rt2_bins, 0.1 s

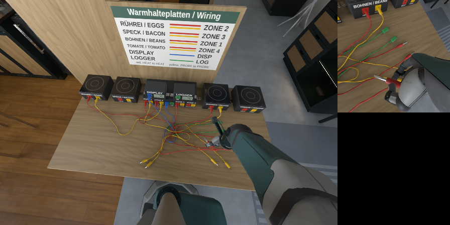R 98 419 952, -53 -18 -83, 73 39 -56, 2, tips 17 34 106, 19 57 108, 6 45 63. Base. Head 100 62. Camera -70 236 1579, -8 46 -88, 99 17 0

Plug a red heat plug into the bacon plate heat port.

0 128 128 128 128 128 128 255 128 128 128 128 128 128 128 128 128 121 128 130 128 128
